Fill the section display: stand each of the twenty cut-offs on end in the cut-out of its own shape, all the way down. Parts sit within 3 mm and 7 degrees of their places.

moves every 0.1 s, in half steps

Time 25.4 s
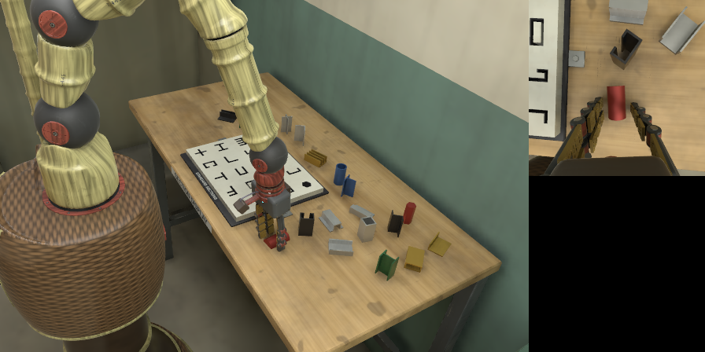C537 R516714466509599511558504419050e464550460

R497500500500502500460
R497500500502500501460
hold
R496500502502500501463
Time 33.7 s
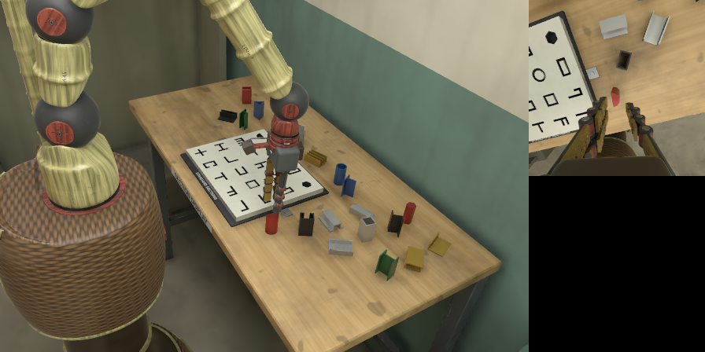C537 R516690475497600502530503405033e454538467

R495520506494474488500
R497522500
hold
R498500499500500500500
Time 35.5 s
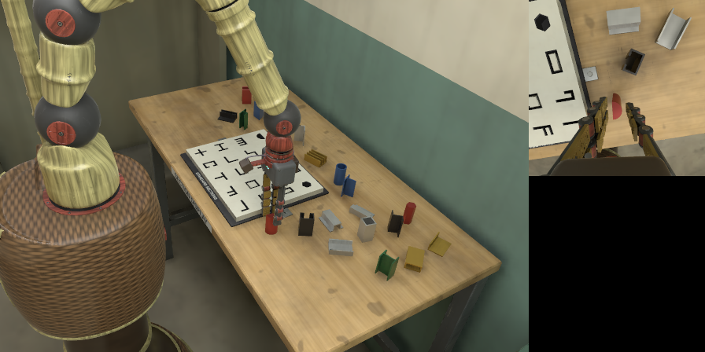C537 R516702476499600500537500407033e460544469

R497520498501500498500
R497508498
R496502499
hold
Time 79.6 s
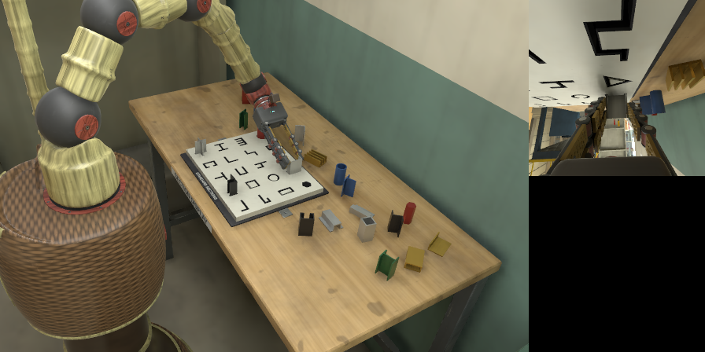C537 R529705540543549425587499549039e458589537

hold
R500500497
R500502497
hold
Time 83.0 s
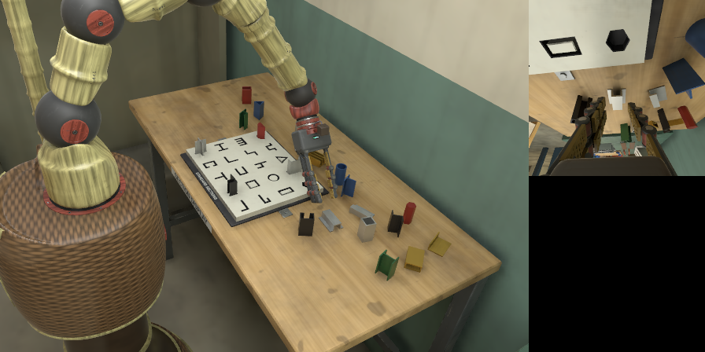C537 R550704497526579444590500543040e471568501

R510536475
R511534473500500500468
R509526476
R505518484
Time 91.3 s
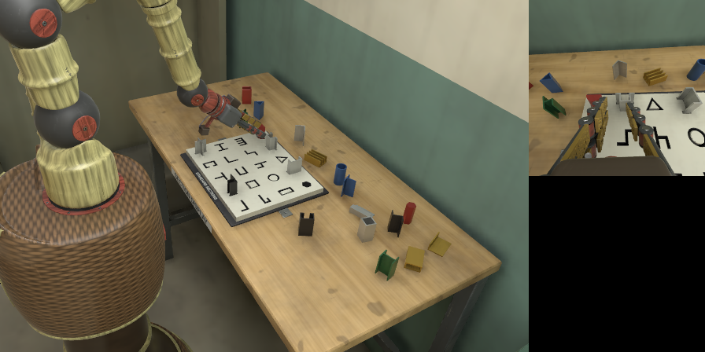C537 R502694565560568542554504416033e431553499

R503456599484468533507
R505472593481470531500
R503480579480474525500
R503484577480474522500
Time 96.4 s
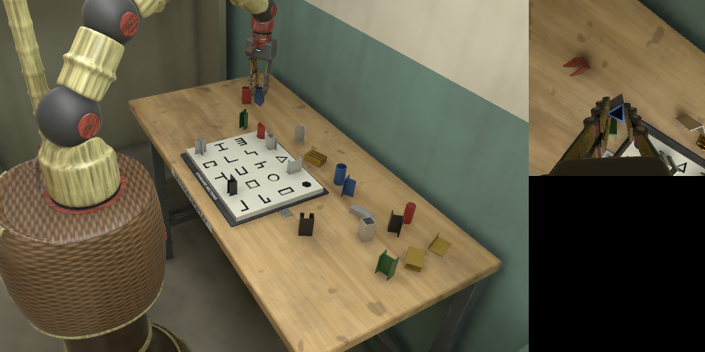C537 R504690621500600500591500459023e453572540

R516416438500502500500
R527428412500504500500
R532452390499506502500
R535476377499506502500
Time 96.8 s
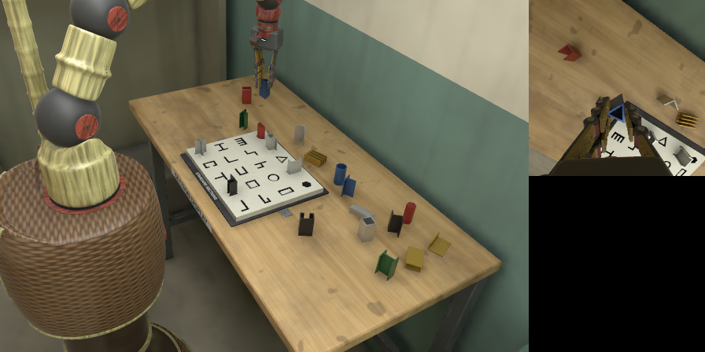C537 R509676605499600501590501457023e452560528

R534484374498506499500
R534494371498506499500
R531498371
R528506372497504500500
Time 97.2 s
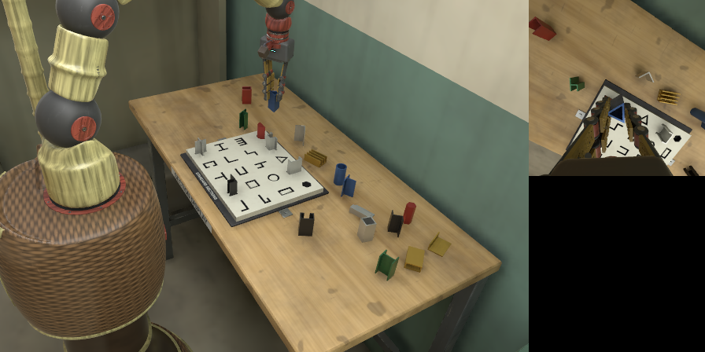C537 R516675581500600501589501454023e452551514

R527512373497506500500
R524530381497506500500
R521548394498504499500
R512566420498502499500
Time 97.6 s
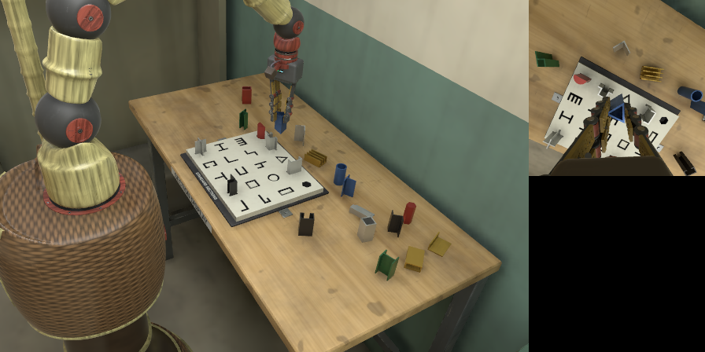C537 R521681557499600501587501451023e454549504

R507572449
R503564477
R500548490
R498526496
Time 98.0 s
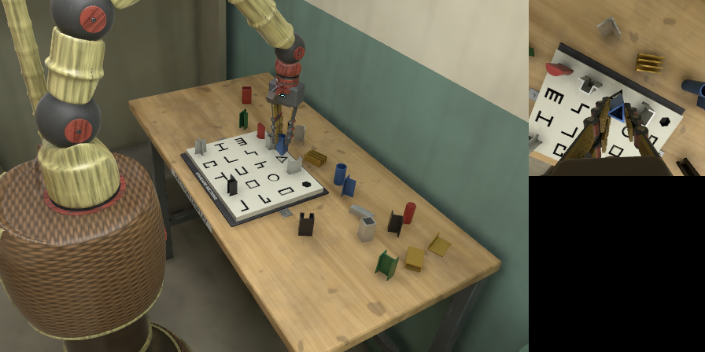C537 R523694551500600500587500450023e459553504

R498510496
R500500497
hold
hold
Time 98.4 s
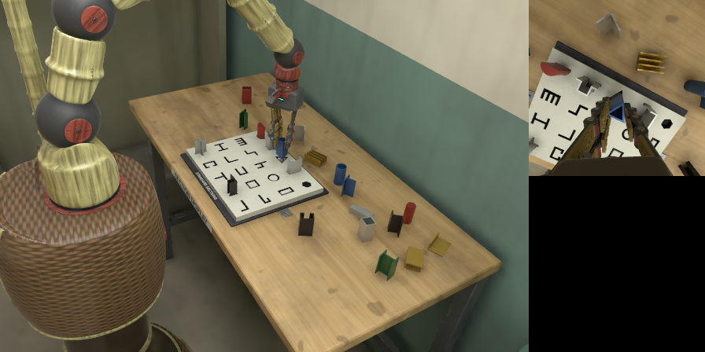C537 R523696550500600500587500450023e460554504

hold
Re502516504
hold
hold
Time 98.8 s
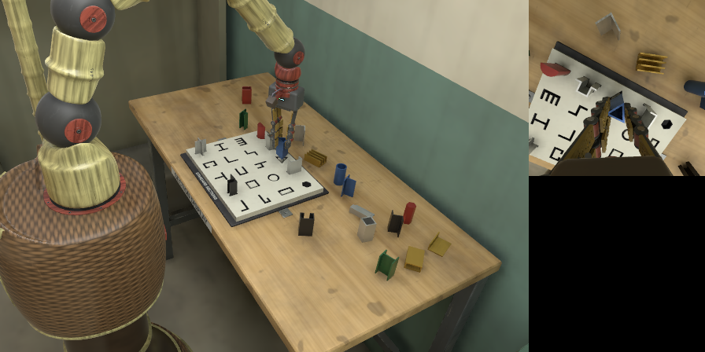C537 R523696551500600500587500450023e459555504

hold
R498500499500502500500
R498506499
R498512499
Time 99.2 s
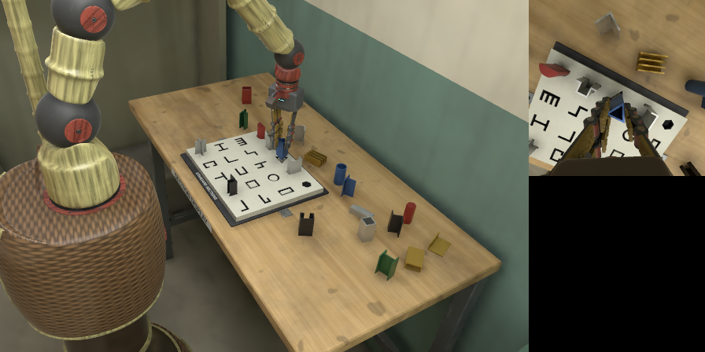C537 R523697551500600500586500449023e460555505

R498514499
R498516499
R500518497
R500520497
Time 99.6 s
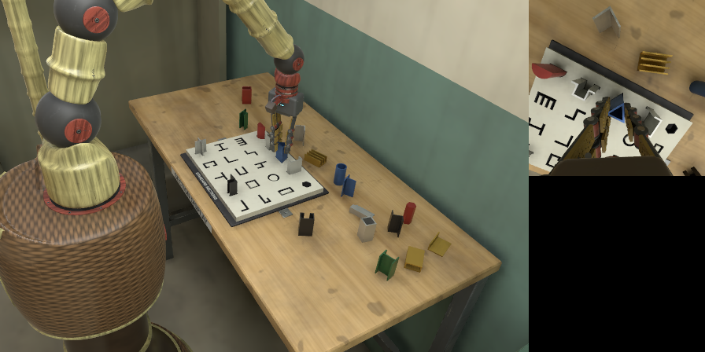C537 R523701551500600500586500449023e461557506

R500518497
R498510499
hold
hold
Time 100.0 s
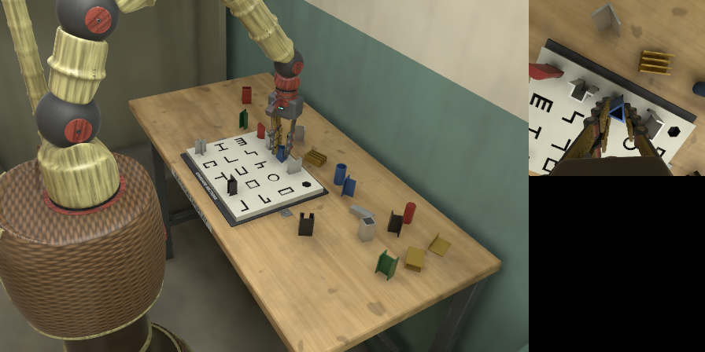C537 R523704551500600500586500449023e462559507

R498500496
R498502496
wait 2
R497502498500500500510
hold
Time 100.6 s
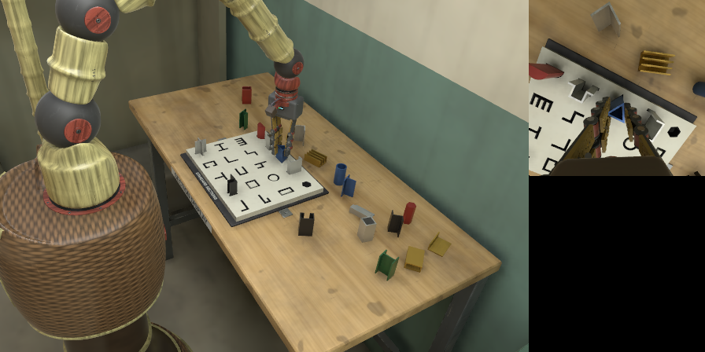C537 R523704551500600500586500449023e462559506

hold
hold
hold
hold
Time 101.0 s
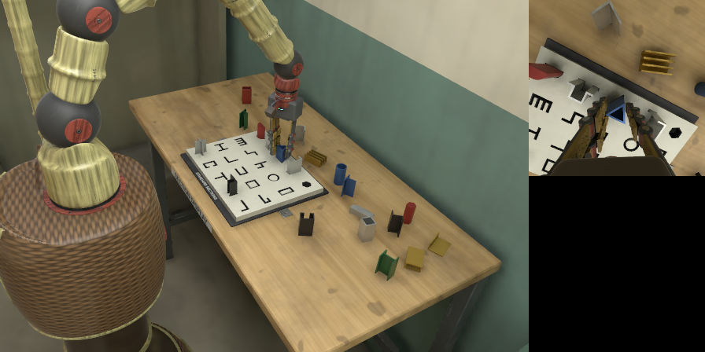C537 R523704551500600500586500449033e462559507

R498482496
R500458497
R517432491
R545418479500496500500
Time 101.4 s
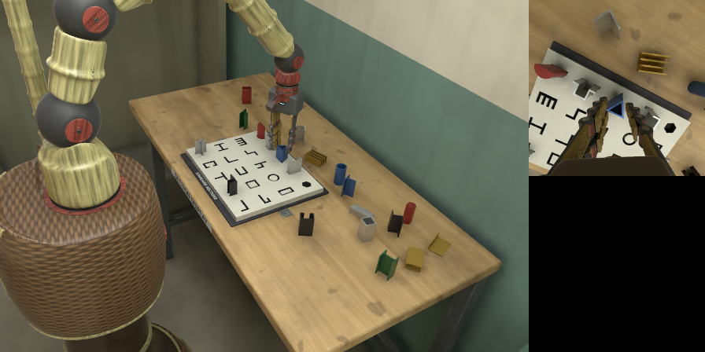C537 R523700551500600500586500449033e460556505

R578426463500494500514
R606448451499490502500
R620476442499490502500
R626494442500490500500
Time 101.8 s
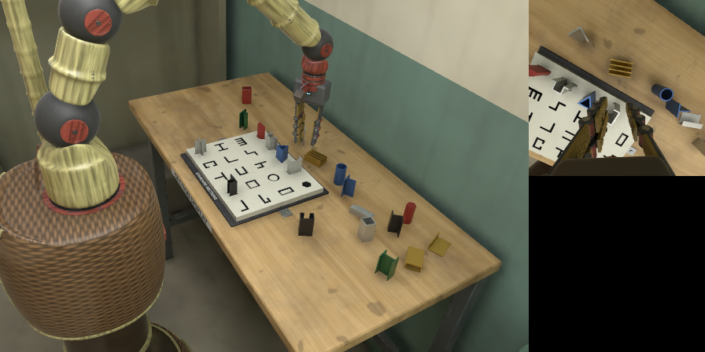C537 R539687544499600500589501454033e468556499

R616506444500490500500
R601514447498490499500
R574522459500492497500
R543530475
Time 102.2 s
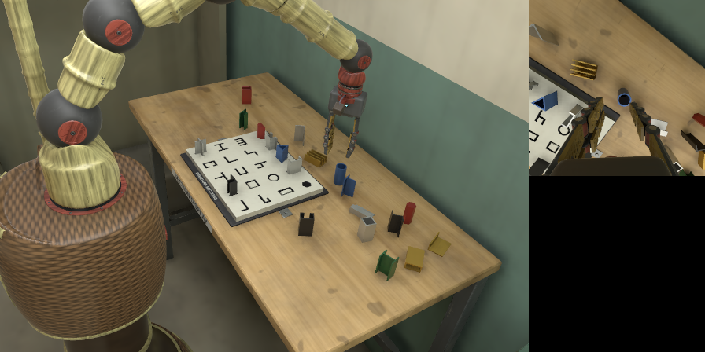C537 R564690532498600500592501460047e480565496

R516526490
R502514497
hold
hold
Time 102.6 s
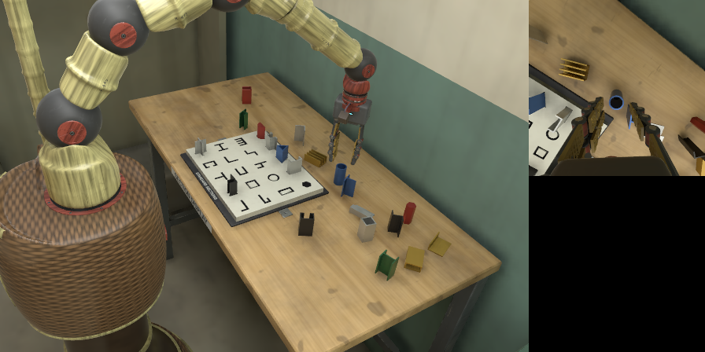C537 R566694531499600500592501461047e483568496

hold
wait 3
R498498499
hold
hold
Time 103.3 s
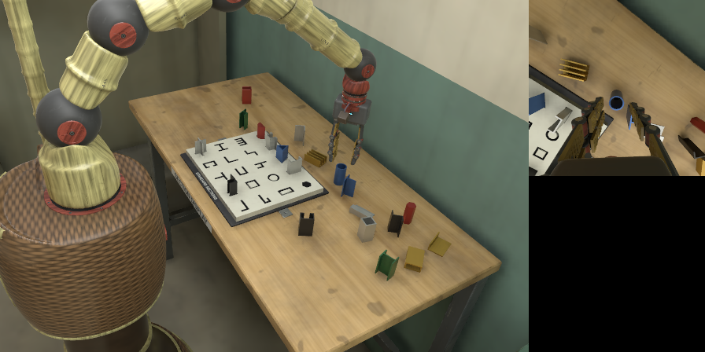C537 R566694531500600500592500461047e483568496

hold
R498502499500486500500
R497512500500476500500
R497524500500480500500
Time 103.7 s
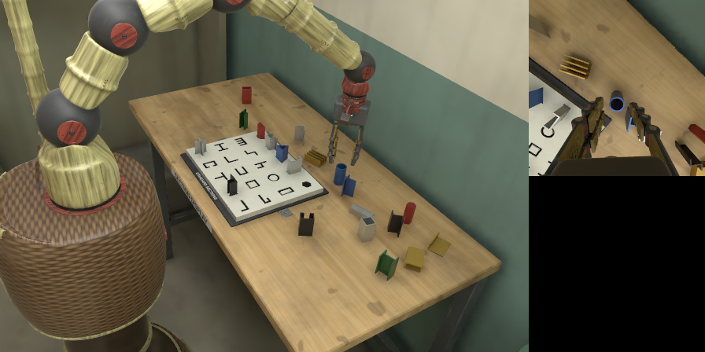C537 R566696532500600500595500470047e483569497

R498532499
R500534497
R498534496500500500461
R497526498
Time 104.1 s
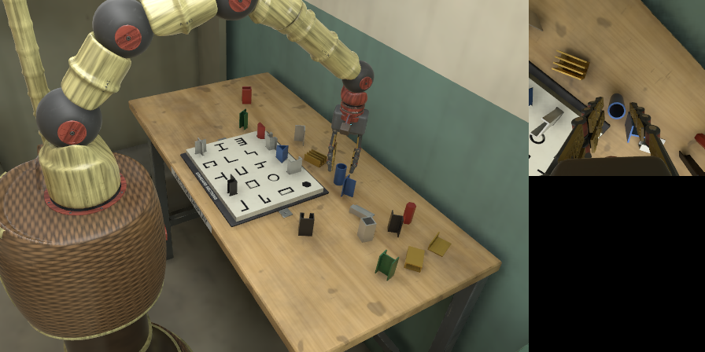C537 R566704532499600500596501472047e485573498

R497518498
hold
R500500497
hold
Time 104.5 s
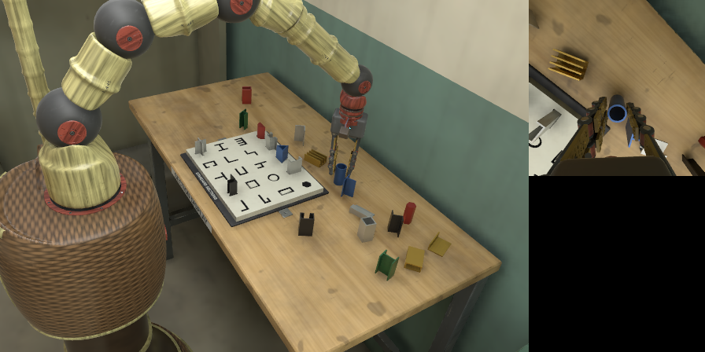C537 R566706532499600500596500472031e486574498

R498498499500500500465
hold
hold
R498496496
hold
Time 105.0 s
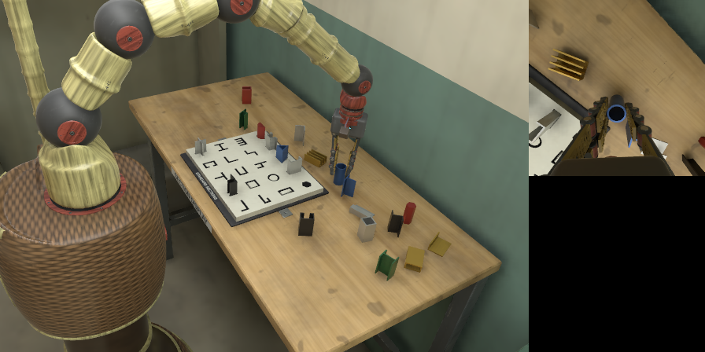C537 R566706532499600500596500472030e486574498

R498488496
R498476499
R498458499
R498448499
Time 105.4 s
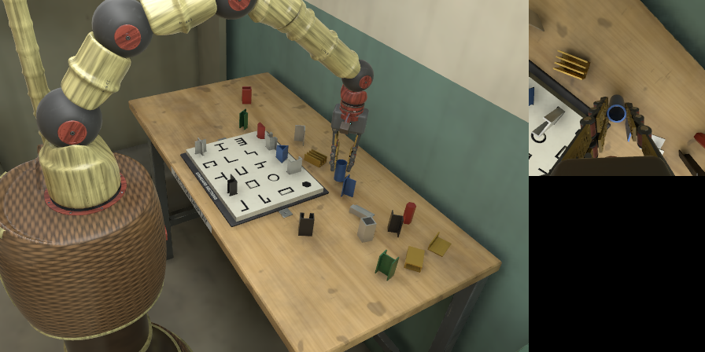C537 R566701532500600500596500472030e485572498

R500446497
R498454496
R498472496
hold
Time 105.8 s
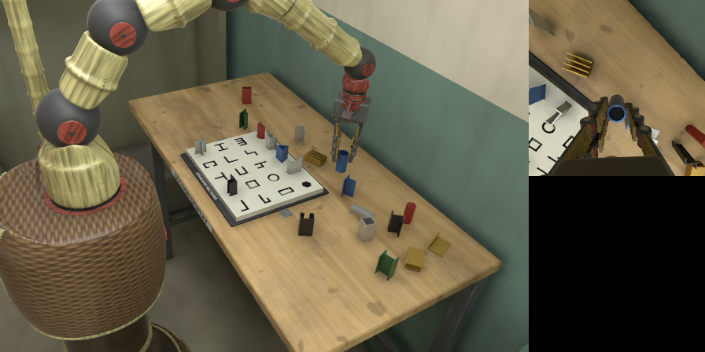C537 R566693532499600500596500472030e482568497

hold
hold
hold
R485478496
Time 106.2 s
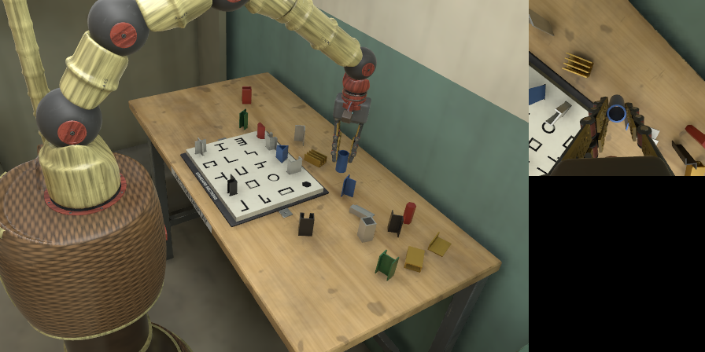C537 R566694532499600500596501472030e482568497

R467460494
R432446492
R400450487
R377466484
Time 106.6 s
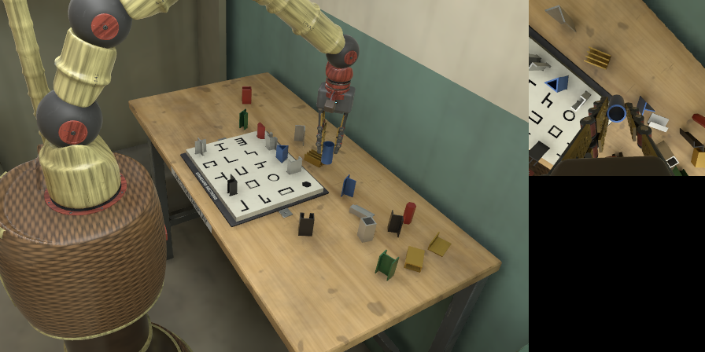C537 R551685530501600500596499472030e472557494

R369482485
R368502486
R373514486499498504500
R390532487
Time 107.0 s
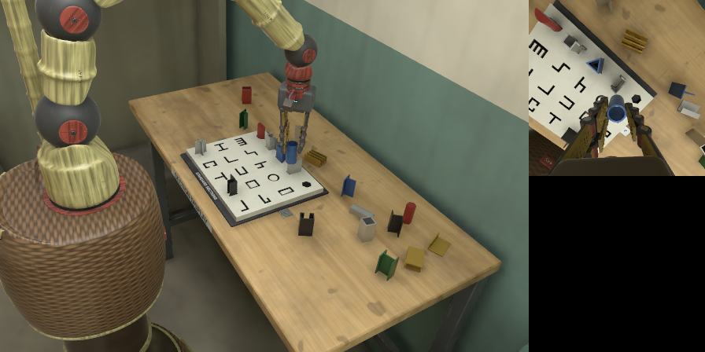C537 R526685528500600500596500472030e456547491

R415542488
R448548492
R478542495
R497528498
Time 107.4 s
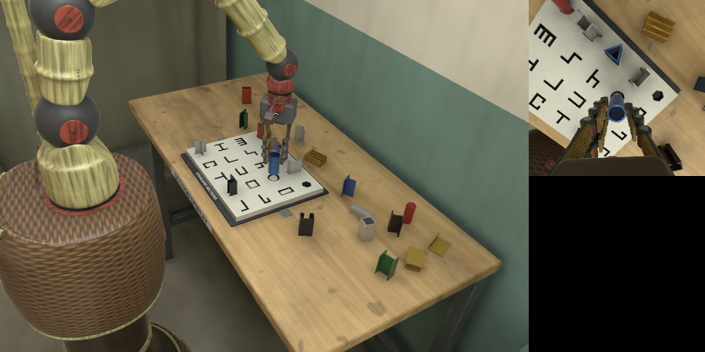C537 R517695527499600499596501473030e454547492

R500514497
hold
hold
hold
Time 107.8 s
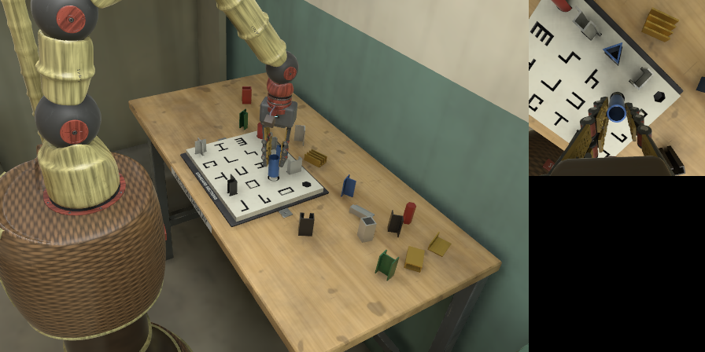C537 R517696527499600499596501473030e455548492

hold
hold
hold
R501502498501500498500
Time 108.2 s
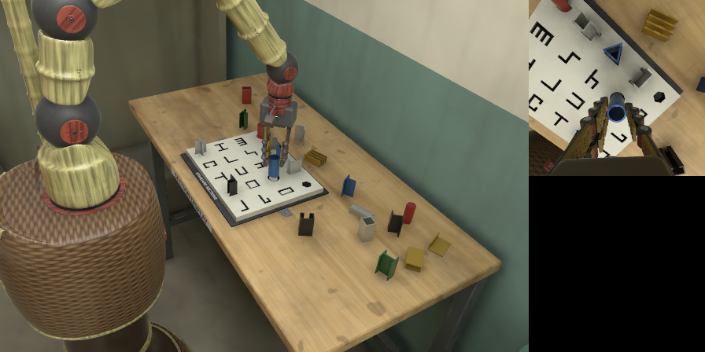C537 R517696527499600499596501473030e455548492

R501506498
R501512498
R498514499
R498516499
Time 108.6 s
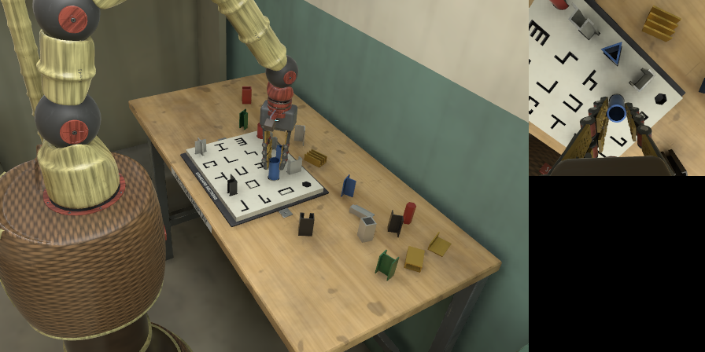C537 R517699527499600500596501472030e456550493

R498518499
R500518497
R500518497
R500510497
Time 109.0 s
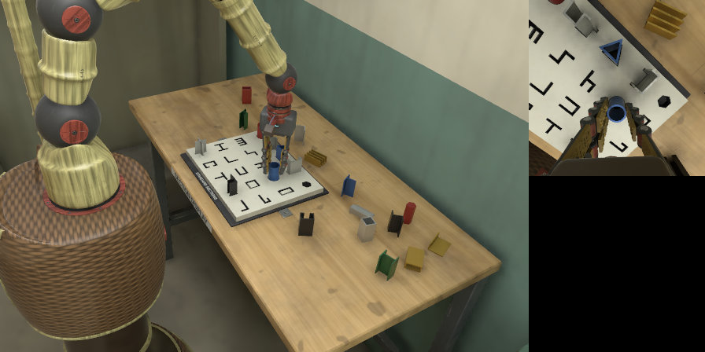C537 R517703527499600500596501473030e458552494

hold
hold
R498502499
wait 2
R498504499500500500511
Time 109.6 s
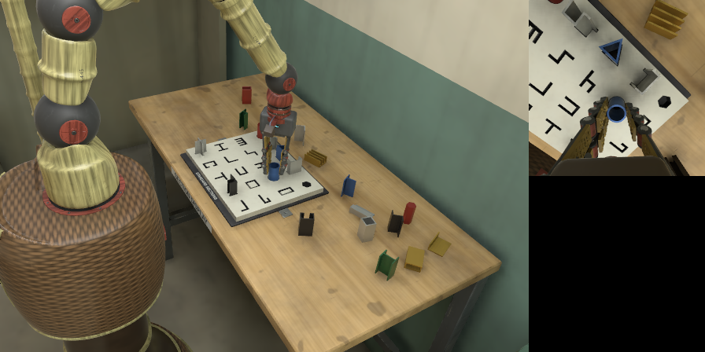C537 R517703527499600500596501472030e459552494

hold
hold
hold
hold
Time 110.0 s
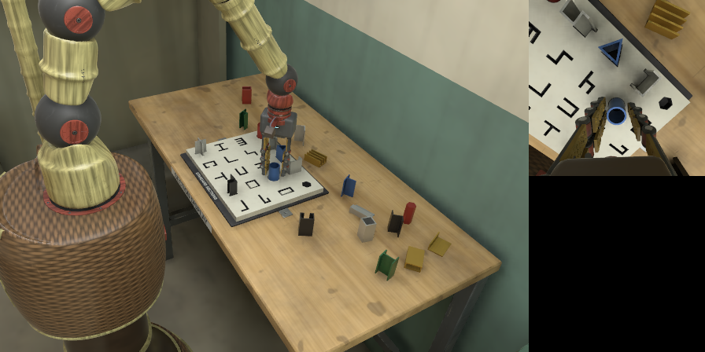C537 R517705527499600499596501472041e459553495

R498494496
R497480495
R498460496
R516436492501502498500
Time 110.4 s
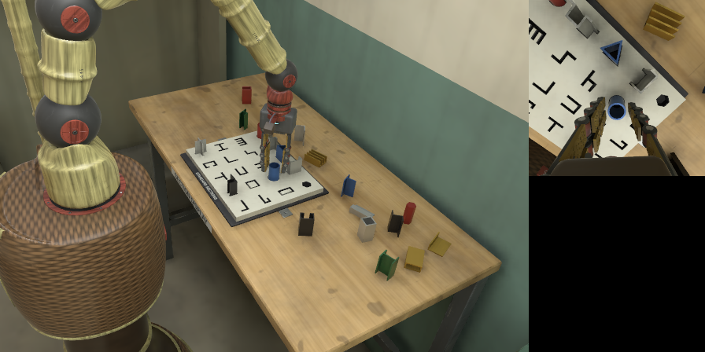C537 R517700527499600500596501472041e457551494

R541422484500508500500
R575422473500514500500
R601440460502518501500
R617462453500522500497
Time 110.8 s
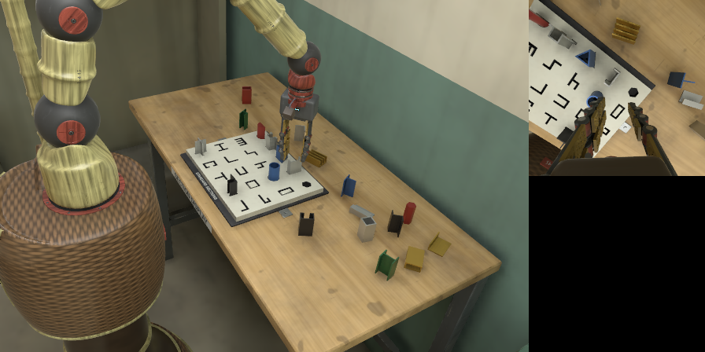C537 R533687521499600501593501463041e458548489

R624476451500524500500
R624484451498524499500
R622488449498524499500
R621492448500524497500
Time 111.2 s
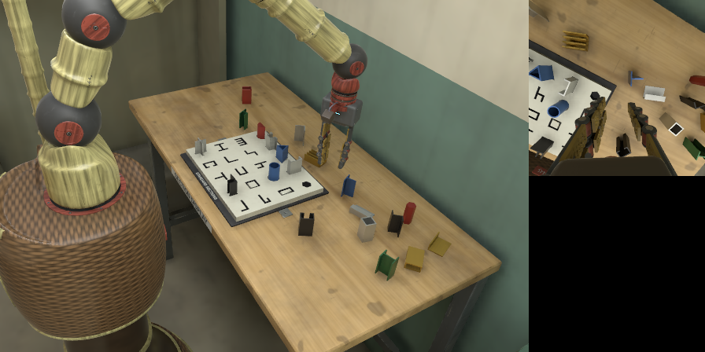C537 R558684512498600500586501448038e472555486

R622496447500524497500
R622500447500526497500
R624502448500526497500
R621508448500524497500
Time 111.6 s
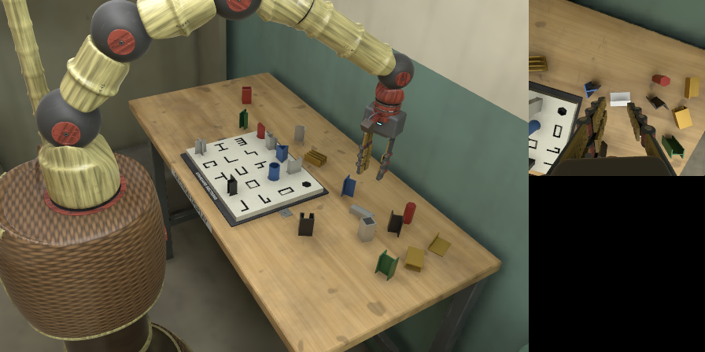C537 R580685503499600500577501436038e487567482

R621514448500524497500
R610520452500522497500
R595526458500520497500
R568530470500516497500
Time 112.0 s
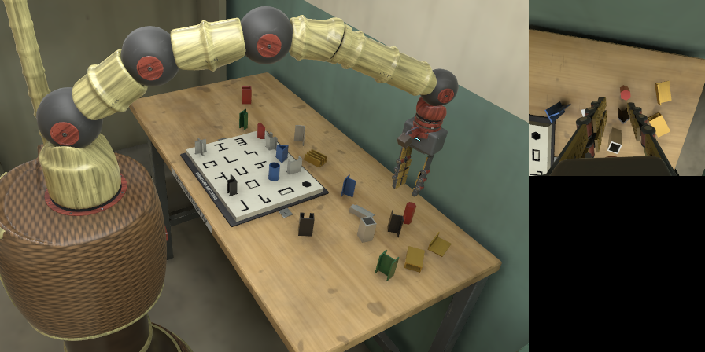C537 R605690492499600501565502424038e503587478

R538534484
R512526497500504497500
R499510502
hold
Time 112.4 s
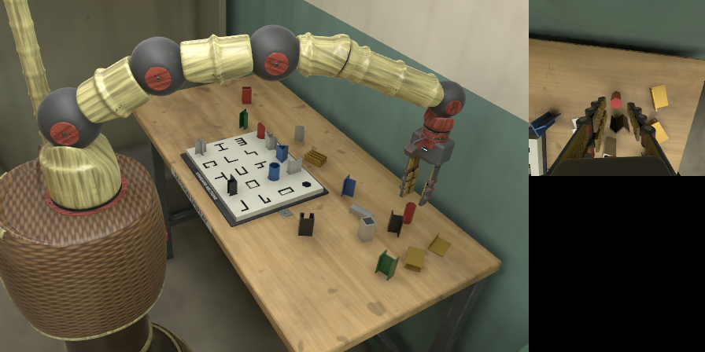C537 R608694491499600501562501422038e507595477

hold
hold
hold
hold
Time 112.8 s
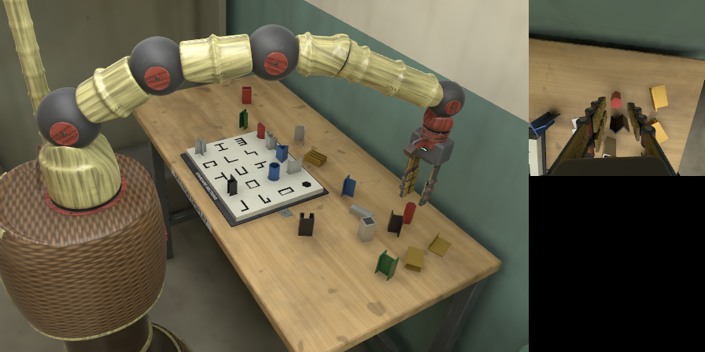C537 R608695491499600501563501422038e507595477

R496496502
R495496503
hold
hold
hold
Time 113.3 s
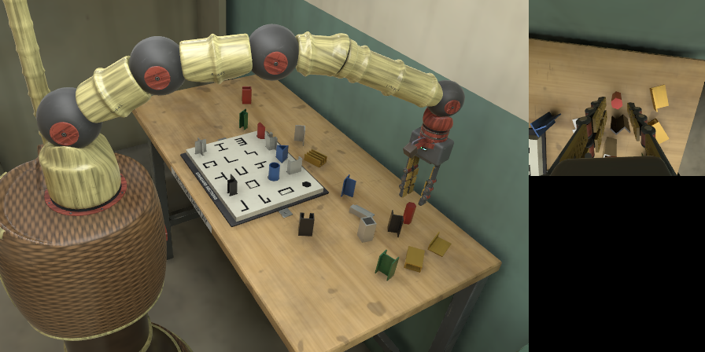C537 R608695491499600501563501422038e507595477

R496504502498486499500
R496512502498474499500
R495524503500476500500
R496530502
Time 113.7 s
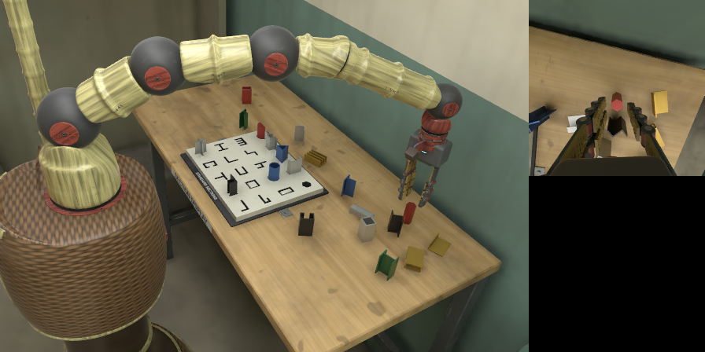C537 R608697491500600500571500429038e507596477

R496534499500498500500
R496532499498500499470
R496526499
R496518502
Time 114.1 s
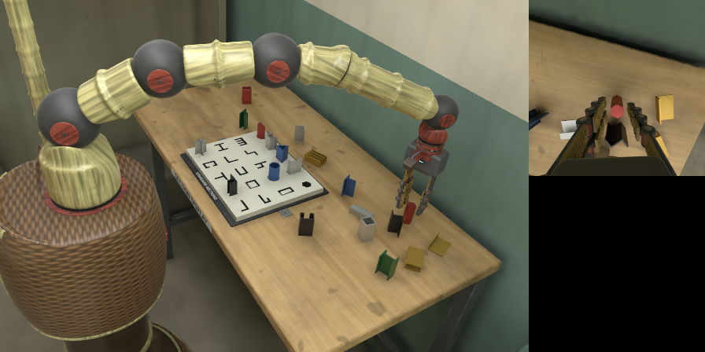C537 R608705491500600500572500431038e508600478

R496506502
hold
hold
R496496499500500500477
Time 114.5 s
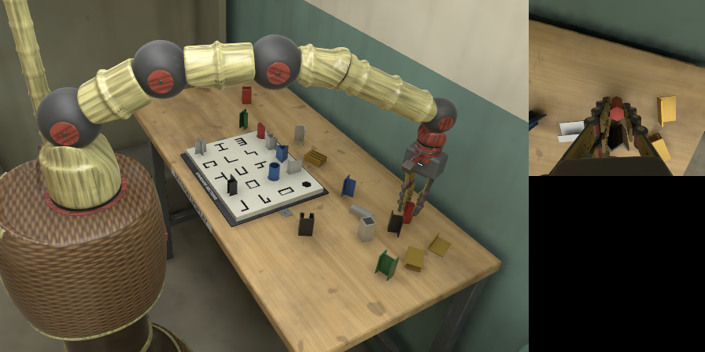C537 R608706491500600500572500431022e508601478

R497496500
R497494500
R497486500
R497474500
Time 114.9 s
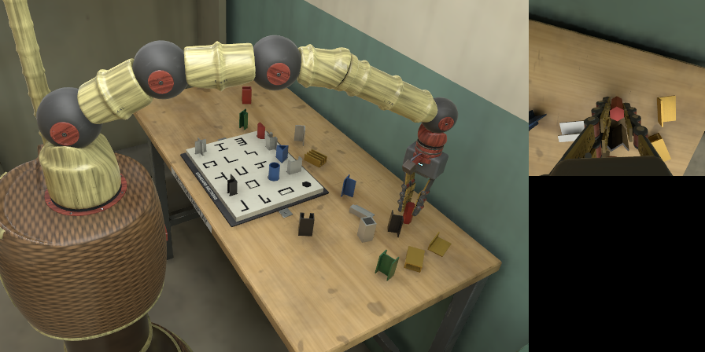C537 R608706491500600500572500431022e508601478

R496458499
R494448501
R494446501
R496452502
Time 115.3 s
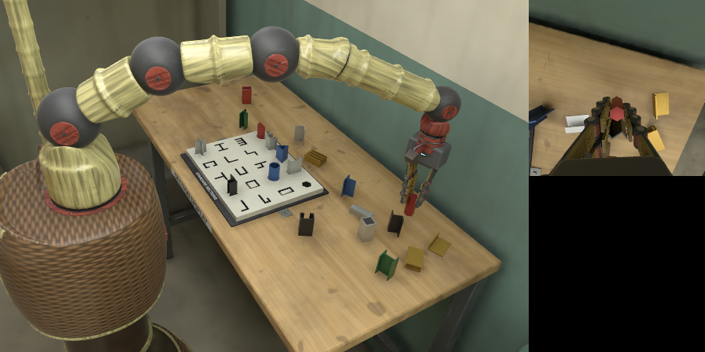C537 R608697491500600500572500431022e507596477

R497470500
hold
hold
hold
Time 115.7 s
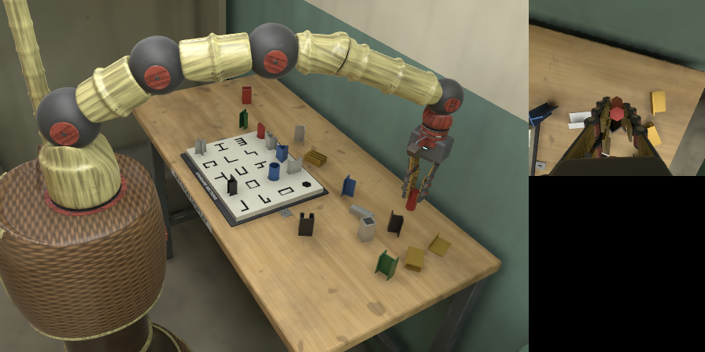C537 R608694491499600500572500431022e506595477

hold
hold
hold
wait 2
R481484505500502500500
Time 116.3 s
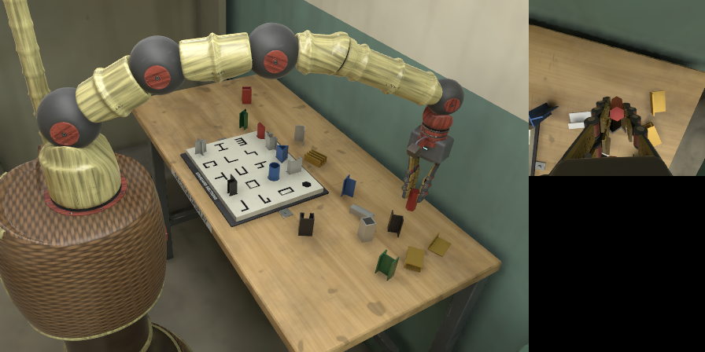C537 R608694491500600500572500431022e506594477

R463474514500504500500
R433464529501508498500
R408468542500512500500
R390474548500514500500
